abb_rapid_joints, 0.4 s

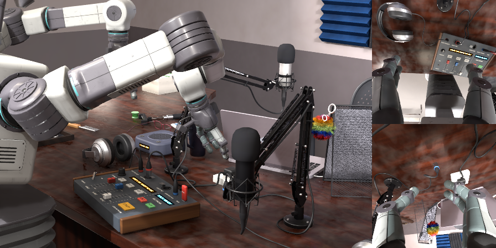R joints -40 139 46 100 -89 56 160, 651 -221 915, 43 -6 -90, 25 97 5, 50, tips 0 -40 146, 12 28 147, -12 28 147. L joints 123 36 -94 90 -74 98 -36, 554 112 1042, 0 0 -100, 0 -100 0, 126, tips 0 75 145, 12 -74 147, -12 -74 147. Torso joints 169. Camera -519 -1402 1428, 64 72 -26, 75 -66 1
T_ROB_R: MoveAbsJ [-39.6,138.7,45.7,100.0,-89.5,55.5,159.9], vmax, fine, tool0;
T_ROB_R: g_MoveTo 50.2;
T_ROB_R: Set_thumb [0.0,-39.6,145.9];
T_ROB_R: Set_index [11.5,27.8,146.9];
T_ROB_R: Set_middle [-11.5,27.8,146.9];
T_ROB_L: MoveAbsJ [122.7,35.8,-93.8,89.6,-74.2,97.8,-35.7], vmax, fine, tool0;
T_ROB_L: g_MoveTo 126.1;
T_ROB_L: Set_thumb [0.0,75.1,145.4];
T_ROB_L: Set_index [11.5,-74.0,146.6];
T_ROB_L: Set_middle [-11.5,-74.0,146.6];
Set_torso [169.2];

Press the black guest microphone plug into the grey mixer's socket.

T_ROB_R: MoveAbsJ [-47.7,139.6,50.4,99.2,-98.4,54.9,166.6], vmax, fine, tool0;
T_ROB_R: g_MoveTo 25.2;
T_ROB_R: Set_thumb [0.0,-19.6,141.9];
T_ROB_R: Set_index [11.5,14.3,143.9];
T_ROB_R: Set_middle [-11.5,14.3,143.9];
T_ROB_L: MoveAbsJ [122.4,35.8,-94.0,89.7,-74.3,97.5,-35.7], vmax, fine, tool0;
Set_torso [171.4];
